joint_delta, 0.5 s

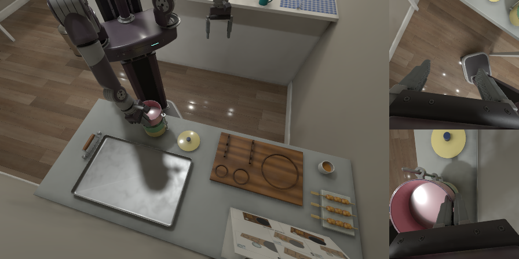R joints 0 37 26 95 54 20 76, 481 -125 155, 16 28 -95, 80 -60 -5, 8. L joints 54 -1 19 127 33 36 75, 277 368 322, 29 -15 -95, -41 -91 2, 94. Torso joints 866. Base. Camera 976 -122 890, -43 21 -88, 46 89 -1

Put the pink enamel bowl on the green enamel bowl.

R501517533468547490451492 B500500500
